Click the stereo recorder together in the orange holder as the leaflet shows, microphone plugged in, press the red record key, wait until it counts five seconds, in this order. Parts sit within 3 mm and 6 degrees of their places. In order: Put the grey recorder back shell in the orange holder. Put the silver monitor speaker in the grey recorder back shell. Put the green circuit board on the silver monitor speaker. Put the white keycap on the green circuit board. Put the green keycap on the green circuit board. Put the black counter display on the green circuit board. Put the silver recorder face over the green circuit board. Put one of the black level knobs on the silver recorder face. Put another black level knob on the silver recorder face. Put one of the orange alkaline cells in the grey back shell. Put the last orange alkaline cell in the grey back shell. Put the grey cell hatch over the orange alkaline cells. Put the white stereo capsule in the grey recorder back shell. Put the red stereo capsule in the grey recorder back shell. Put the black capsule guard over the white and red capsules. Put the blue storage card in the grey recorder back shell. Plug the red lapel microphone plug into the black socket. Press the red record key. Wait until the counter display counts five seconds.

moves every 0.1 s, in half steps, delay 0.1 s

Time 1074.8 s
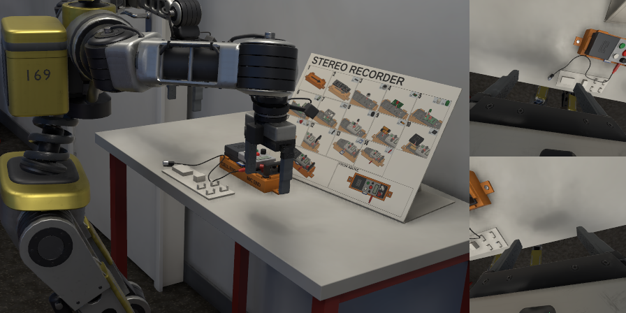C519 R521629592500600500552500415110e514556522 L473615681500600500555500417110e430556739

hold
hold
hold
hold
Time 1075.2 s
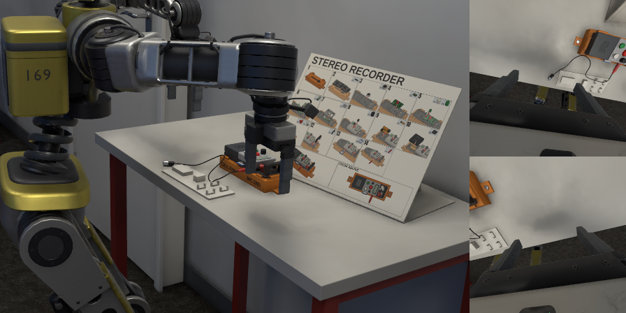C519 R521629592500600500552500415110e514556522 L473615681500600500555500417110e430556739

hold
hold
hold
hold
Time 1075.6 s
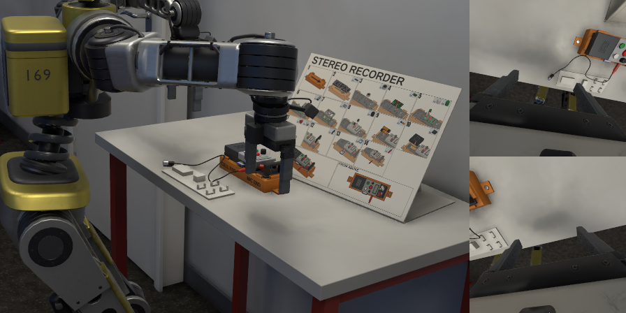C519 R521629592500600500552500415110e514556522 L473615681500600500555500417110e430556739

hold
hold
hold
hold
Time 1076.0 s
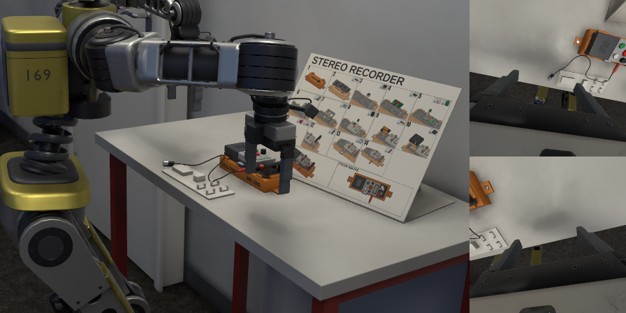C519 R521629592500600500552500415110e514556522 L473615681500600500555500417110e430556739

done
